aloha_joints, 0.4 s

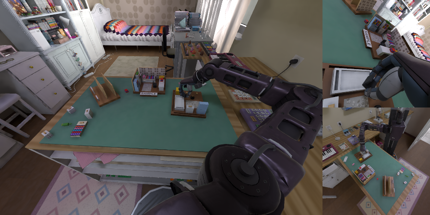R joints 84 101 -82 109 90 -53 2, 400 -439 91, 3 0 -100, 99 13 2, 20, tips 12 15 105, 20 49 105, 5 47 106, -8 36 48, -18 35 44. Torso joints 532. Base. Head -38 46. Camera 110 -56 464, 55 -42 -72, -62 -79 -1
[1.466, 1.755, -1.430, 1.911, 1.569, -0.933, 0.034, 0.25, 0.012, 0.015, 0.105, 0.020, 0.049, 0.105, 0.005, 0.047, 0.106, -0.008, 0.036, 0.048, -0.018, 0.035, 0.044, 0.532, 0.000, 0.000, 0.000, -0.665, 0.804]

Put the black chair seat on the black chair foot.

[1.484, 1.714, -1.442, 1.666, 1.906, -1.024, -0.573, 0.07, 0.013, 0.026, 0.103, 0.019, 0.045, 0.104, 0.005, 0.041, 0.103, -0.008, 0.036, 0.047, -0.018, 0.035, 0.044, 0.532, 0.000, 0.000, 0.000, -0.665, 0.804]
